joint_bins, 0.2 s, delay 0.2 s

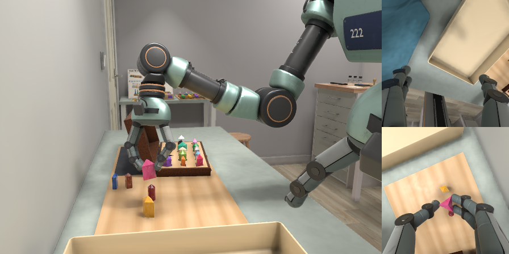R joints 24 -2 92 15 -111 28, 544 -163 120, 7 27 -96, 93 -36 -3, 21, tips 0 -19 145, 12 18 147, -12 19 146. L joints 0 48 130 68 -107 156, 364 282 189, 0 -26 -97, 50 -84 23, 126, tips 0 75 145, 12 -74 147, -12 -74 147. Torso joints 763. Base. Camera 566 505 348, -17 -96 -21, -99 17 0

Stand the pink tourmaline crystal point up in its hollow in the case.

122 137 138 129 129 154 12 128 128 128 128 128 128 128 128 128 128 128 128 128 128 128 255 128 128 128 128 128 128 128 128 128 128 128 128 128
